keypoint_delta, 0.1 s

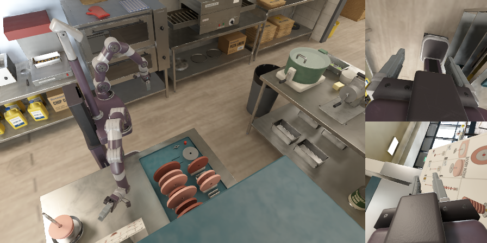R -442 1223 401, -31 -34 -88, -35 91 -23, 30. L -310 1169 1456, 0 100 0, 50 0 -87, 94. Base. Camera 1398, 0 75 67, 100 0 0

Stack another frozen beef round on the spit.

R503505502540487501534481493 B500500500
